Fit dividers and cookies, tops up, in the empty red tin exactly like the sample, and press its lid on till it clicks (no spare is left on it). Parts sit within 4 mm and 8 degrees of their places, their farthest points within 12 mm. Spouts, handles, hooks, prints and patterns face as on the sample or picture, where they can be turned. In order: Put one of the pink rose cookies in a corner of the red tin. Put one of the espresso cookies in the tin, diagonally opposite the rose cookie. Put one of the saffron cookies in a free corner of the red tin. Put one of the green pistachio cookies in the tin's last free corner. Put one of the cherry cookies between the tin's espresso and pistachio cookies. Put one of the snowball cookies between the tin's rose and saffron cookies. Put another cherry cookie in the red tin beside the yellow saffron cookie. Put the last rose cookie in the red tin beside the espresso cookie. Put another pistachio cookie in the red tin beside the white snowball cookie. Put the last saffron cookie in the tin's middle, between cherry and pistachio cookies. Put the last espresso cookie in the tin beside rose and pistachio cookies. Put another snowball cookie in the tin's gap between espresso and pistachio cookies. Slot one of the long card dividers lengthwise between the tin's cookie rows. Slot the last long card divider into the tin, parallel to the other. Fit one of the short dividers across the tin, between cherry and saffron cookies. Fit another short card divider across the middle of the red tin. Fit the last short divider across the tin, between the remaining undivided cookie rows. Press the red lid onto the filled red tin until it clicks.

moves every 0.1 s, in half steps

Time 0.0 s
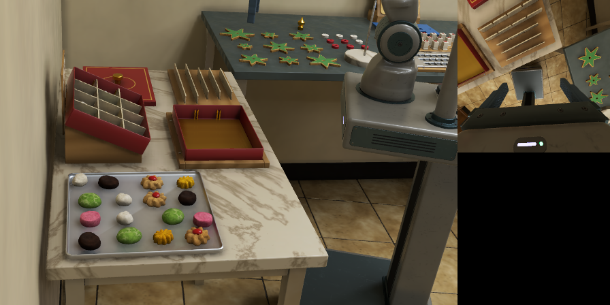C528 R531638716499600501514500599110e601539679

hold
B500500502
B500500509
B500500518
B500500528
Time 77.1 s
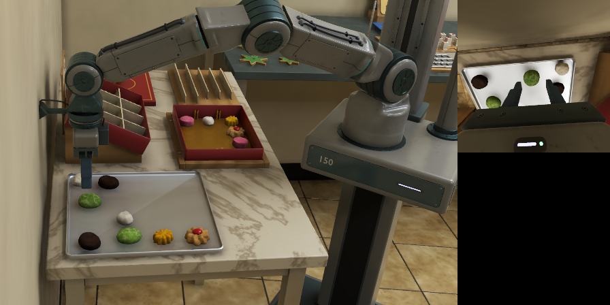C528 R443682540500600500480500598050e525597557

R482500489
R492498494
hold
hold
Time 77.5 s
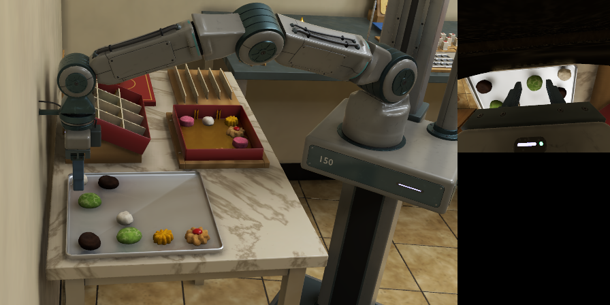C528 R440681538500600500480500598050e524601557

hold
R510510502
R520522503
R524540503
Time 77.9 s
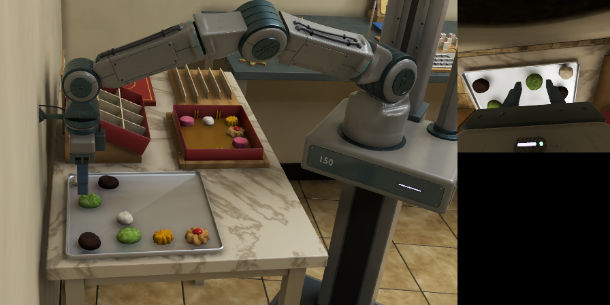C528 R443685538500600500480500598050e525599556

R522550503
R514548502
R504534500500500500497
R500518500500500500496
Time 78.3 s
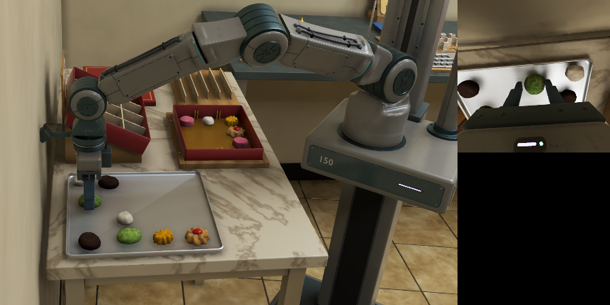C528 R445694538500600500480500598046e525600555

R498508502500500500497
hold
R500500500500500500497
hold
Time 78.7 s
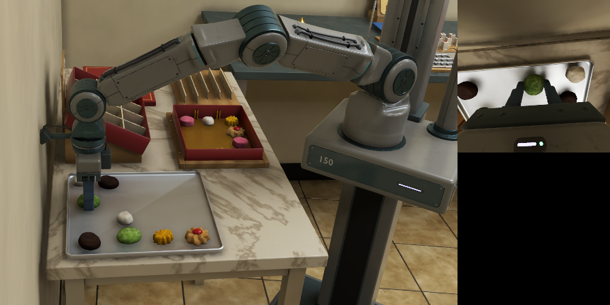C528 R445694539500600500480500598042e525601555

R500500500500500500497
hold
hold
R502482500
R504462502
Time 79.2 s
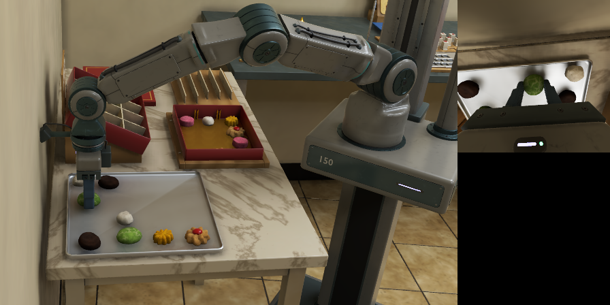C528 R445692539500600500480500598041e525600555

R516440513e524450497
R533432527
R558448546
R576474564
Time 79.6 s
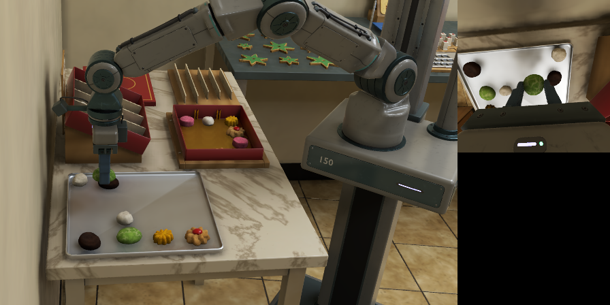C528 R454681546500600500480500598041e532586555

R584492571
R585498575
R581500579
R577500583
